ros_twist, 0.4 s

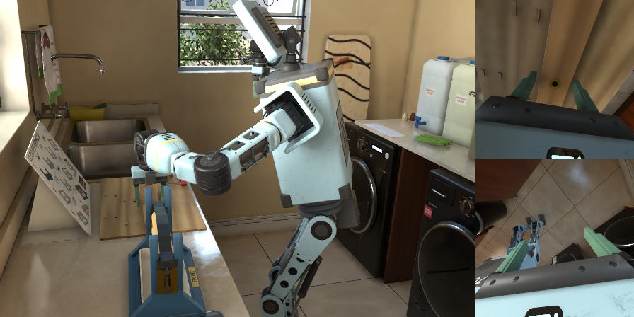R 248 -376 294, 0 0 -100, 0 -100 0, 110. L 444 380 42, -1 0 -100, -87 -50 1, 70. Base. Camera -174 1678 666, 23 -92 -31, -97 -25 3

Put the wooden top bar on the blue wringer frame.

right_twist: {linear: {x: 0.000, y: 0.000, z: 0.000}, angular: {x: 0.00, y: 0.00, z: 0.00}}
right_gripper: {position: 0.110}
left_twist: {linear: {x: 0.000, y: 0.000, z: -0.003}, angular: {x: 0.00, y: 0.00, z: 0.00}}
left_gripper: {position: 0.030}
cmd_vel: {linear: {x: 0.000, y: 0.000}, angular: {z: 0.000}}
